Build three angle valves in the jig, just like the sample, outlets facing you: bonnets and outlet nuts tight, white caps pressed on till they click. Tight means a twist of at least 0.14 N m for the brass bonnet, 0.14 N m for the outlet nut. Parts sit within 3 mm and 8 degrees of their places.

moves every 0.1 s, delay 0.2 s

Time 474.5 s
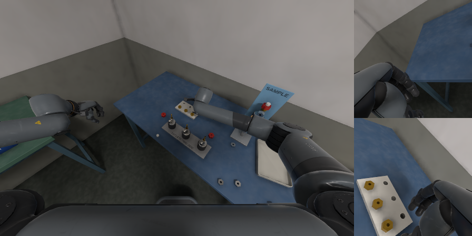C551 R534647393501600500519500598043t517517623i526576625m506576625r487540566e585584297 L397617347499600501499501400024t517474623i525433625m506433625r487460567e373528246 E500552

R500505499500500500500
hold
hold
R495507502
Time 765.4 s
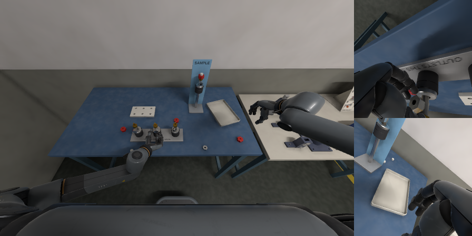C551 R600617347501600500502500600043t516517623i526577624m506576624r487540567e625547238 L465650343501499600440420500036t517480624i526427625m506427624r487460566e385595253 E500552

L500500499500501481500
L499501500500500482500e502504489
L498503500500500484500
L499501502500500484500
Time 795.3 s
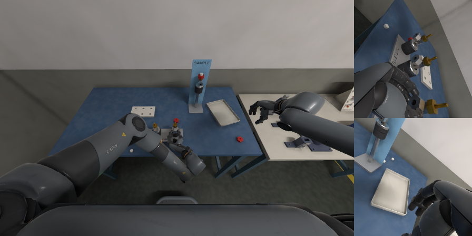C551 R600617347501600500502500600043t516517623i526577624m506576624r487540567e625548238 L495651344501501600592460499019t517470623i525434625m506436623r486458556e458583306 E500552

hold
Lt501493499i500505499m500502500
L500499498t501500500i500501500m500501500
Lt500501500i500499500m500499500
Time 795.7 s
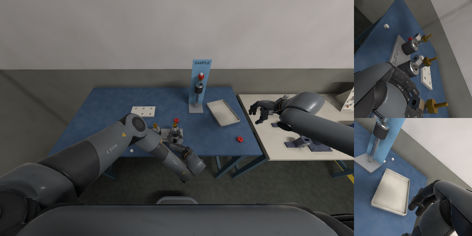C551 R600617347501600500502500600043t516517623i526577624m506576624r487540567e625548238 L495651344501500600591460499019t516470623i525434625m506436623r486458556e458583306 E500552

L500500498500500496500t500501500i500498500m500498500
L500500497500500478500t500502500i500498500
L499500495500500459500t500502500i500497500m500497500
L498499495500500450500t500506500i500496500m500495500r500501504
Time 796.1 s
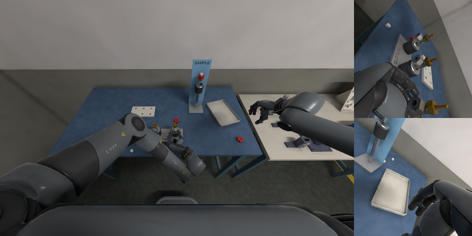C551 R600617347501600500502500600043t516517623i526577624m506576624r487540567e625548238 L495651344501500600588453499023t516472623i525432625m506433624r486458556e458583306 E500552

L498500496500500448500m500495500r500501505e453488507
L499500498501500448500r500501505e451490502
L500500499501501449500t501502500m500498500r500501506
L500500500500501449500r500501505
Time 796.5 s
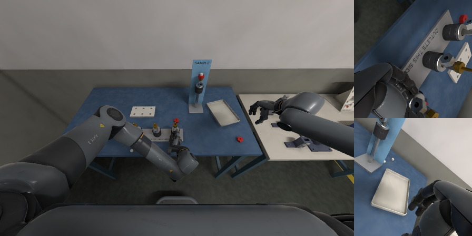C551 R600617347501600500502500600043t516517623i526577624m506576624r487540567e626548238 L495651342501500600533405499033t516478623i526428625m506429624r487459560e440579310 E500552

L500500500500501448500e451500485
L499500500501501448500r500500502
L499501499501502449500e462510477
L499502500501502449500e472512478
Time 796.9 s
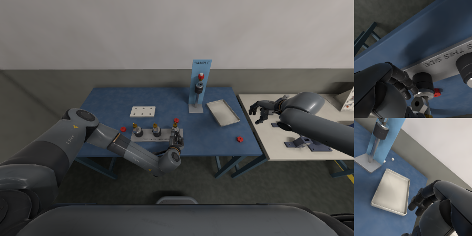C551 R600617347501600500502500600043t516517623i526577624m506576624r487540567e625548238 L495650342500499600456410499035t517479623i526428625m506427624r487460566e419578306 E500552

L499502501501501449500
L499502502501501449500e494517485
L499502503501502449500
L500502505501502448500e514524491
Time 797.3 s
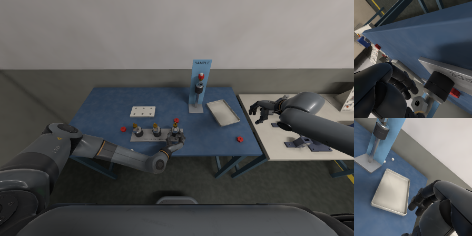C551 R600617347501600500502500600043t516517623i526577624m506576624r487540567e626548238 L495650343499499600406467498035t517479623i526428625m506427624r487460567e406583297 E500552

L500502504501501452500e520527491
L501501501501501470500
hold
L500500500
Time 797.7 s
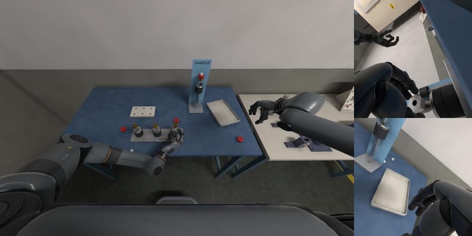C551 R600617347501600500502500600043t516517623i526577624m506576624r487540567e625548238 L495651344500499600407537500035t517479623i526428625m506427624r487460567e411593292 E500552

hold
Lt500498501i500504500m500502501
Lt500492501i499506500m500508501
L500500501t500491500i499506499m500510500
Lt500494500i499506500m500506500
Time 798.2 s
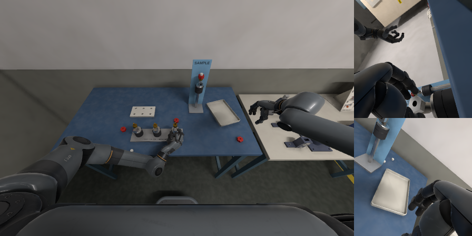C551 R600617347501600500502500600043t516517623i526577624m506576624r487540567e625548238 L495651344500498600408540501034t517479623i526428625m506428624r487460567e412595292 E500552

L500500500t500499499i500502499m500501499
Lt500494498i500504499m500502499r500500499
L500500500500500503500t501487496i500506498m500505497r500500497
L500500500500500521500m500505498
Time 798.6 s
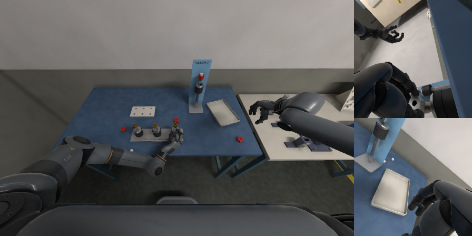C551 R600617347501600500502500600043t516517623i526577624m506576624r487540567e625548238 L495651344500498600408540501022t517473624i525434625m506435625r487460567e412595292 E500552

L499500500500499541500t501491498m500503499r500500497
L499499500500500550500t501490498m500503499r500500497e484473511
L500499500499500552500t501489497i499507498m500504498r500500497
L500499501500500552500t501487496i499508498m500505498r500500497e499481512
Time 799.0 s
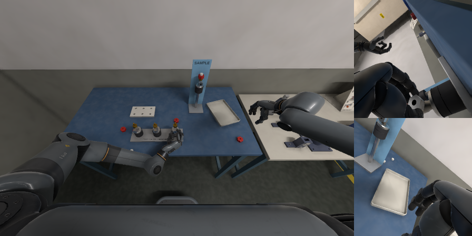C551 R600617347501600500502500600043t516517623i526577624m506576624r487540567e625548238 L495651344500498600400509500020t517471623i525434624m506436624r487460564e408590293 E500552

L500499500500500551500t502486496i499509498r500500497
L501500500500500551500e522485521
L501500500499500552500r500499498
L500500500499499553500
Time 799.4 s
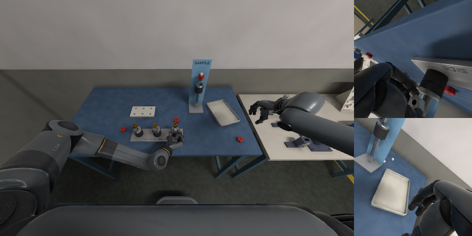C551 R600617347501600500502500600043t516517623i526577624m506576624r487540567e625548238 L495650345501498600422437499019t517470623i525434624m506436624r487460560e408581299 E500552

L500500500500499552500e549495520
L500500500500499552500r500499499
L500500500500498552500
L501500500500498552500
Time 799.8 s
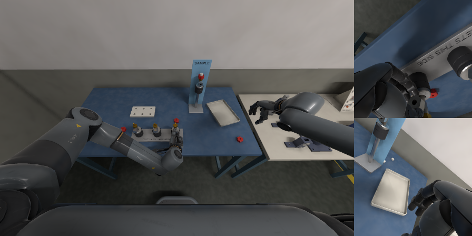C551 R600617347501600500502500600043t516517623i526577624m506576624r487540567e625548238 L495651345503499600490401499019t517470623i525434625m506436624r487459558e424577308 E500552

L501499500500499552500
L500499500500499552500
L500499500501499548500
L501499499501499529500
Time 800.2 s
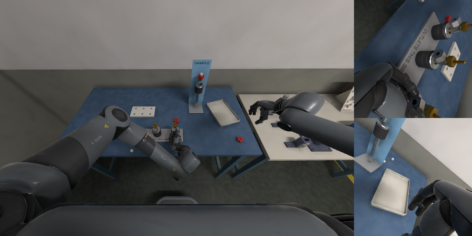C551 R600617347501600500502500600043t516517623i526577624m506576624r487540567e625548238 L495651345503501600563423499019t517470623i525434625m506437624r487458557e446579310 E500552

L501499499501499510500
hold
hold
hold
